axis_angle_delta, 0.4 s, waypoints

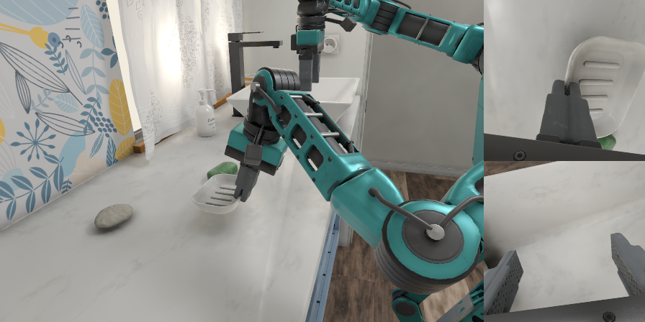R 470 -81 211, 0 0 -100, 0 100 0, 94. L 528 253 69, 32 0 -95, 95 0 32, 3. Camera 318 737 371, 36 -84 -41, -93 -37 -6

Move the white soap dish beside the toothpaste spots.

right position: -3.4 -6.3 0.1; rotation: 0.34 0.88 -0.33 0.1
left position: -1.7 -9.7 0.3; rotation: -0.36 -0.85 -0.38 0.2; gripper: 0.0
